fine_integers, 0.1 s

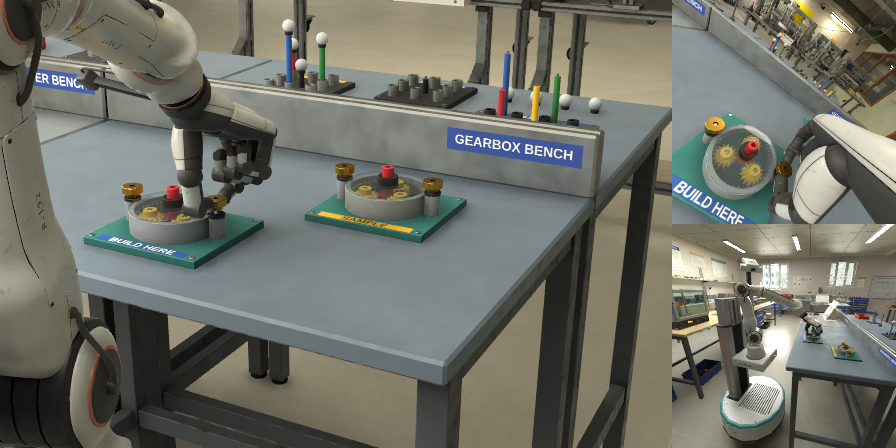R 510 183 51, 6 1 -100, 99 12 6, 9, tips 26 45 154, 25 88 157, 9 64 89, -14 61 79, -31 59 72. Base. Camera -458 -687 536, 76 53 -36, 57 -82 0
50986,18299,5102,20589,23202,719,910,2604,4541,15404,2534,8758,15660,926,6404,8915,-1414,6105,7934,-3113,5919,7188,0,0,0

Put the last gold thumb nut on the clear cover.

50966,18283,4711,20593,23198,723,0,2602,5541,15004,2734,7558,15060,928,6406,8906,-1434,6143,7905,-3057,5916,7188,6,8,1
